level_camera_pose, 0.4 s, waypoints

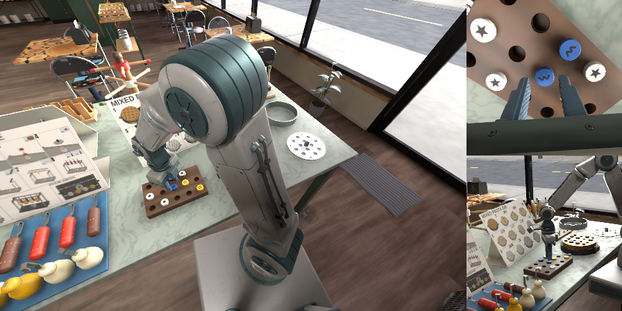R -235 563 325, 0 100 -1, 33 1 94, 34. Camera 627, 0 77 64, 100 0 0
R441641331500600499533501594034

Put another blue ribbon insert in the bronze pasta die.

R441646331500600499533501594034
